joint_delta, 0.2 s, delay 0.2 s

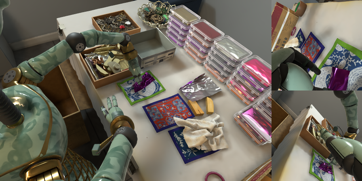R joints 169 36 21 133 7 -23 -73, 308 -67 913, 11 15 -98, 25 95 18, 25, tips 47 87 62, 22 121 81, 3 128 86. L joints 113 9 5 45 34 -67 -119, 516 137 813, 23 -1 -97, 8 100 1, 19, tips 13 -18 105, 13 -61 106, 5 -36 62. Torso joints 545. Camera 192 -335 1476, 34 50 -79, 87 -50 6

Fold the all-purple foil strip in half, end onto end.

R500500500500500500500499t499500500i500500501m500500500 L542516525651554748459499t500501500i500500500m500500500
